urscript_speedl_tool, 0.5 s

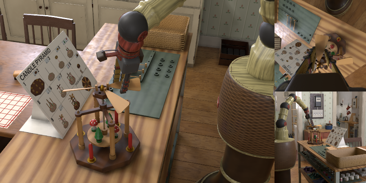R -41 614 932, -13 91 39, 29 41 -87, 31. Base. Camera 907, 1 57 82, 100 -2 0

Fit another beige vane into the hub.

speedl(in_tool([0.002, 0.003, 0.011, 0.00, -0.05, 0.01]), a=5)
rq_move(169)
set_base([0.000, 0.000, 0.000])
